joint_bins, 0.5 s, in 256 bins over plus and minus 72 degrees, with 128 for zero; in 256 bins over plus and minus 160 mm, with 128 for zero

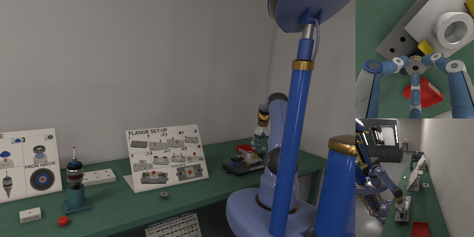R joints 45 51 4 61 -2 66 -57, 507 -407 111, 3 -1 -100, 96 27 3, 28, tips 0 -19 145, 19 11 145, -20 13 146. Torso joints 586. Base. Camera -517 850 641, 82 -53 -23, -53 -85 5

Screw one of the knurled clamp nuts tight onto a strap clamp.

116 129 107 127 144 129 219 23 128 128 128 128 128 128 128 128 128 128 128 128 128
